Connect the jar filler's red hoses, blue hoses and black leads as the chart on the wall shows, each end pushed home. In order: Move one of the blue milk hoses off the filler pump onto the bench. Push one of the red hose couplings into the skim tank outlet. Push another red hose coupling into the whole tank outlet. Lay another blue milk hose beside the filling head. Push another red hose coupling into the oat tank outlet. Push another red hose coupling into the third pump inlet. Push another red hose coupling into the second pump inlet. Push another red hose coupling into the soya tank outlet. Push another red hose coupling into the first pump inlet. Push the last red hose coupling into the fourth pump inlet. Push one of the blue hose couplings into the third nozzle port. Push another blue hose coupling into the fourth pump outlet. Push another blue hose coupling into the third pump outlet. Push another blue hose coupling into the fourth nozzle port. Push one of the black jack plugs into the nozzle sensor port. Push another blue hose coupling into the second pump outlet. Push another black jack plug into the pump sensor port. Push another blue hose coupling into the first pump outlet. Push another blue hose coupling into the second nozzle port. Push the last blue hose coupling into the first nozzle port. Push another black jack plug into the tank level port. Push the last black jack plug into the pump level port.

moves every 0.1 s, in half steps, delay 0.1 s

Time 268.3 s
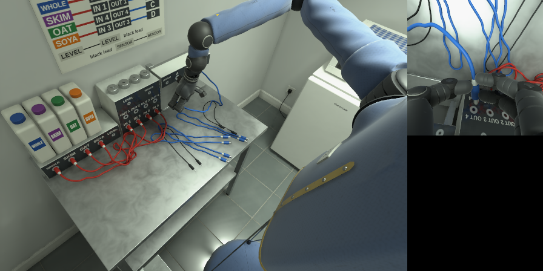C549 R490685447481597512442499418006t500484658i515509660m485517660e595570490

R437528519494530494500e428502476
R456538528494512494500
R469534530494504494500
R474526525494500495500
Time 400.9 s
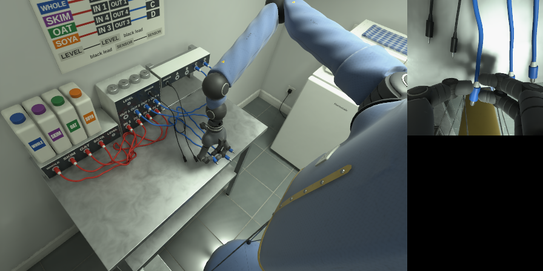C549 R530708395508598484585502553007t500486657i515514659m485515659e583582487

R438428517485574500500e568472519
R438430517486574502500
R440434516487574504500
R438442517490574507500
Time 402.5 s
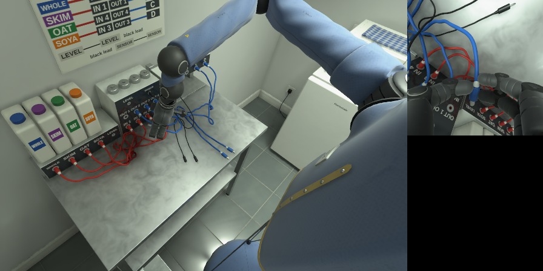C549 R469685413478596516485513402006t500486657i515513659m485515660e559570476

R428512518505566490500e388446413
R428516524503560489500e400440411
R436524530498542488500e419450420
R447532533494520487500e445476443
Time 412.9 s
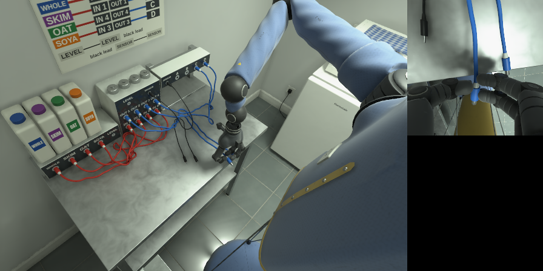C549 R547707397506599490587500550006t500486657i515512658m485516659e593578490

R478432565482568497500
R478434565483568499500
R480438565485568500500
R479442569489570503500t500510495i500494498m500489496
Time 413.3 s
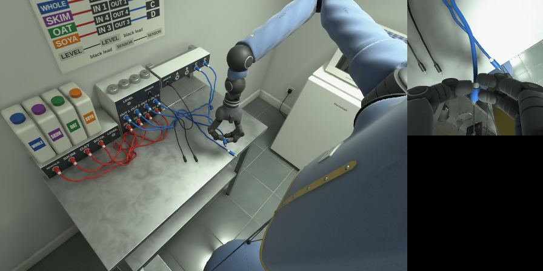C549 R542693412499597475600501500006t500486657i515512658m485516659e623570494

R480452567491568505500e610498490
R479460567495568504500
R475466570499570502500
R475474570502570501500
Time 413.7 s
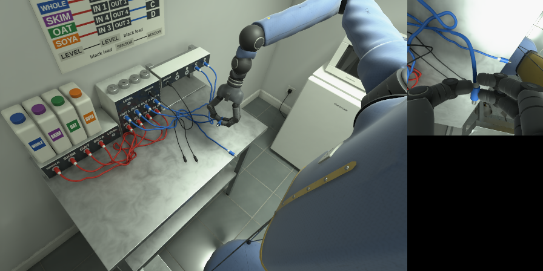C549 R537682428482595474586502449005t500486658i515511659m485516660e646569492

R477480568504570499500t500511494i500494497m500488495
R477484568503570497500e510492497
R475484570503570497500e493488498
R473484571505570496500e486488502
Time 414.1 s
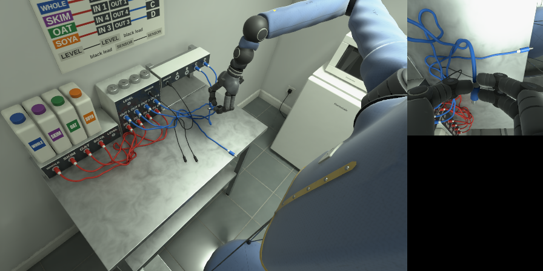C549 R531678444473595488547502412005t500486659i515511659m485516661e652569491

R473484571505570494500
R473484571503570495500
R475484568503568495500
R473484571502570493500e443482505
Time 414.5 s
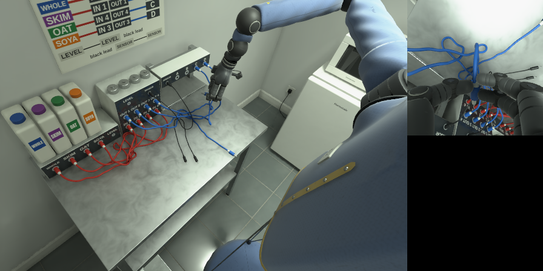C549 R525675461474596504495503400005t500486659i515511659m485515661e647566492

R471486571500570494500e440476503
R469490570500566494500
R466496569500556492500
R463508557498534492500
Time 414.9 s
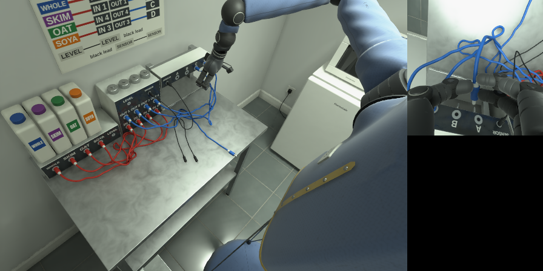C549 R519673478483598515446503416005t500486659i515511659m485515661e634562492

R460520546498516494500
R463526536498506494500
R470522526499500496500
R483510512499500498500e475504499
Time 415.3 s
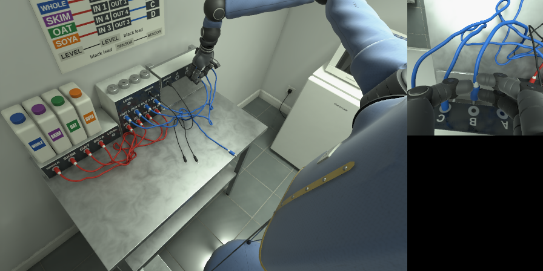C549 R511677490491599514432505427005t500486659i515511659m485515661e621563493

Re489498499
hold
hold
hold
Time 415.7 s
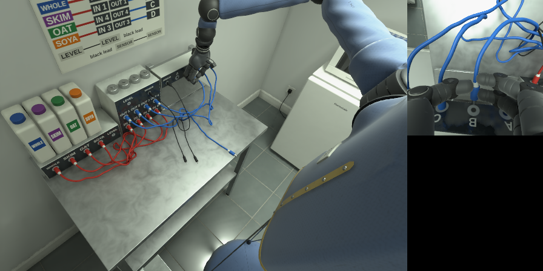C549 R509679492492599513432505427005t500486659i515511659m485515661e618563493

R489494505497502497500
R479490513494504494500
R479494513
R485500507499502498500
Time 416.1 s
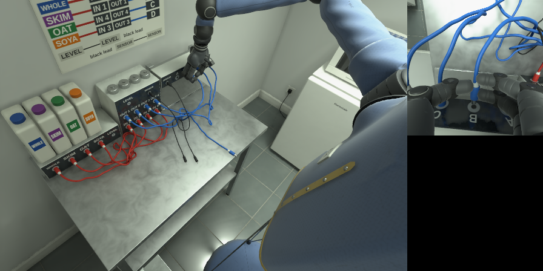C549 R507678494495599511431504428005t500486659i515511659m485515661e615562492

R493500504
R497496503
R498496501
hold
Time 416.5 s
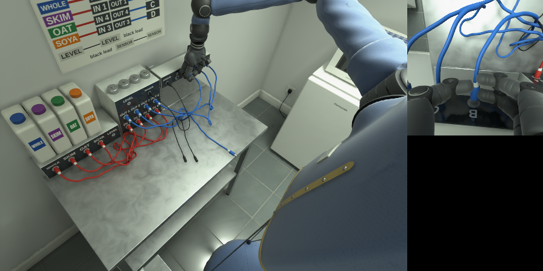C549 R505678495496599511431505428005t500486659i515511659m485515661e612562492

Rt500512493i500493496m500488494
R499496498
Rt500514491i500492495m500487493
R495496504t500515491i500491495m500486493
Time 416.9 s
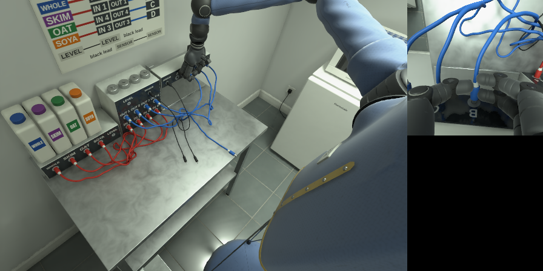C549 R505678496496599511431505428005t500486659i515511659m485515661e612562492

R490496507m500485493
R486498510t500515490i500491495
R485498511i500491495
hold
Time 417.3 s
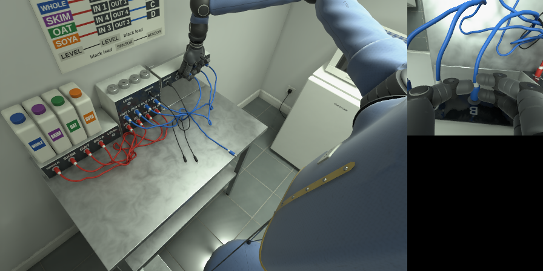C549 R503679497496599511431505428004t500486659i515510659m485516661e611563492

hold
R498498501
R501498498t500509493i500496497m500490494
R501498496t500498498i500505500m500499497
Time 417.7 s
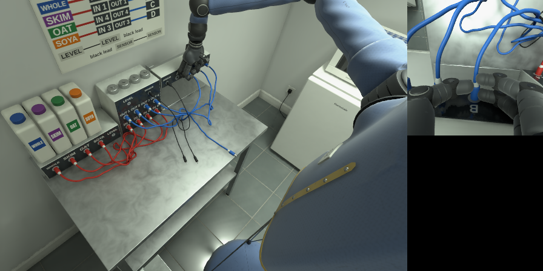C549 R503679498496599511431505428004t500486659i515510659m485516661e610563492

Rt500491501i500511501m500506499
Rt500490501i500511501m500507499
Rt500490502i500509502m500508501
Rt500496499i500504500m500503500
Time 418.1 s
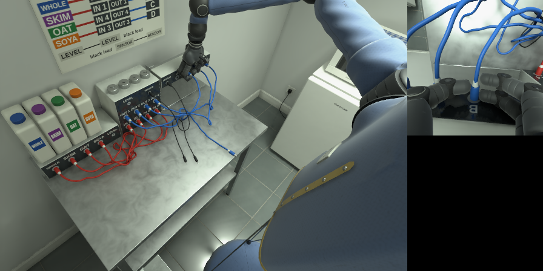C549 R503679497496599511431505428017t500479659i515519659m485519660e610563492

R503492495t500500499i500501500e496496499
R507476489e499472496
R513458479500498500500e509460495
R532454461500492500500e529466498
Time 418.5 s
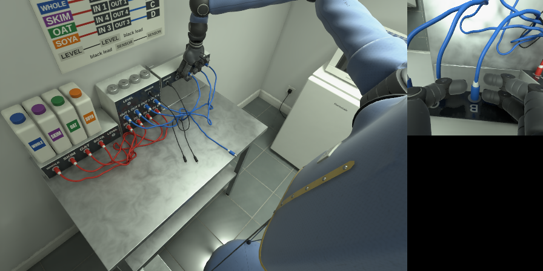C549 R503677497496599511431505428024t500476659i515523660m485522660e611560491

R548462444499482498500e544480501
R548484437499458498500e547496503
R541506435497436497500e543508504
R537518435497426497500e541512504
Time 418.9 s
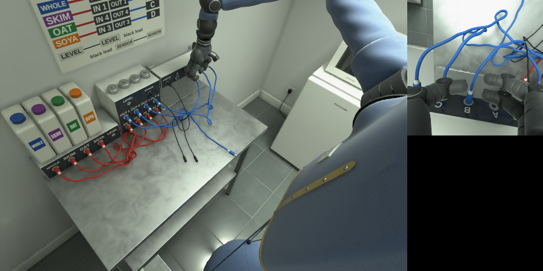C549 R512670486494599510444505417024t500476659i515523660m485522660e619554491

R537520436499424496500e532510503
R537518436499424496500e528510502
R537516435497424497500e528510502
R535516435497424497500e524520503
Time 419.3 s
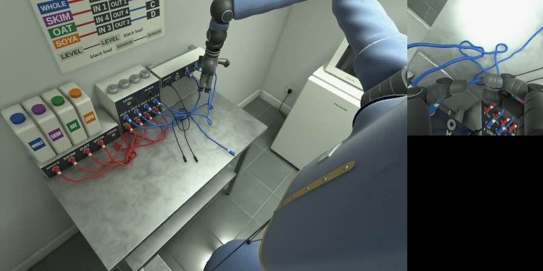C549 R520675473492600505498505400024t500476659i515523660m485522660e626555492

R535518437499426496500
R537522436499424498500
R533524438499426498500
R535526437501426496500
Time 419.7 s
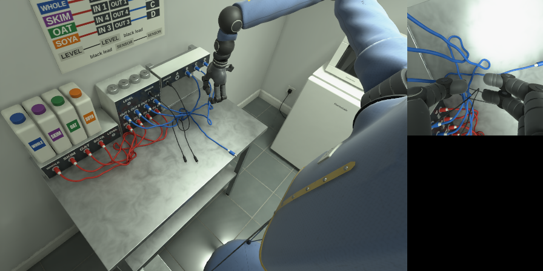C549 R528679459493600499554503416024t500476659i515523660m485522660e630558492

R535528437501426496500e494506502
R535532435501424498500e490506501
R535534435501426498500e486512502
R537536436501426498500e482518501
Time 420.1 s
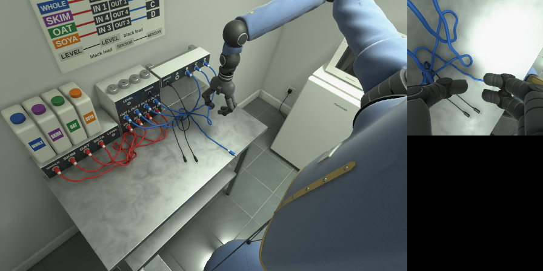C549 R535686445496600497591502460024t500476659i515523660m485522660e628560492

R537540436504424499500e480520502
R535542435504424499500e471522502
R535544435502426499500e471530500
R533544436502426499500e471530502
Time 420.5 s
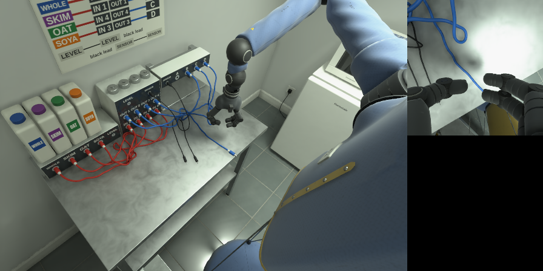C549 R543696431499600498599501517024t500476659i515523660m485522660e621564493

R535546437502428499500e469532501
R533540442502434499500e466528500
R529534450502442501500e475534499
R520524463502458501500e492540500
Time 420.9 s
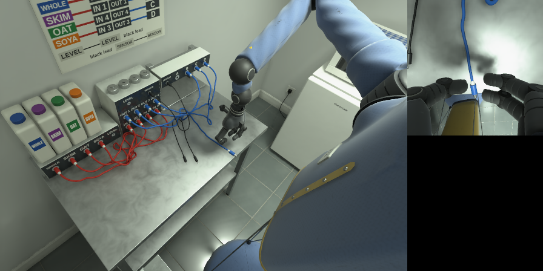C549 R551706418501600499575500566024t500476659i515523660m485522660e611570493

R515516474500474500500e505538503
R508506485500486500500e507518502
hold
hold
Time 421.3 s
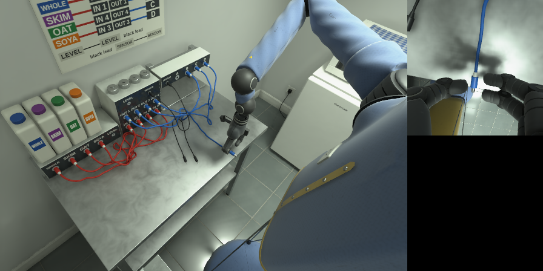C549 R554710413500600500558500582024t500476659i515523660m485522660e607575492

hold
R502516499496504495500
R502534499493506490500
R500536500494504494500
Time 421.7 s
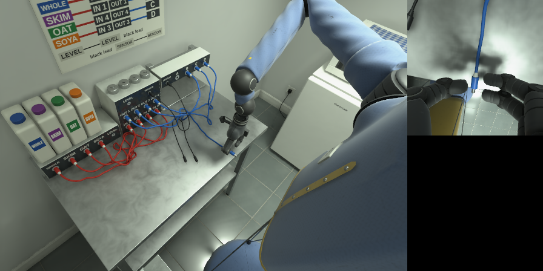C549 R554712413502600499558500581024t500476659i515523660m485522660e607577492

R499528498
R501524498500500500500
R501522498t500503500i500497500m500497500e513530500
R502514499t500503499i500498500m500499500e520524502
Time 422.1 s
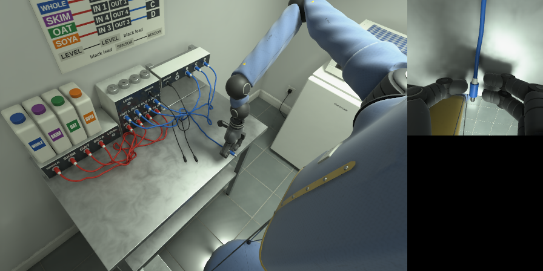C549 R554719413505600496560500580024t500476659i515523660m485522660e606582492

R502502501t500503500i500497500m500497500
Rt500502499m500499500
Rt500504498i500498499m500497499
Rt500506497i500496499m500495498
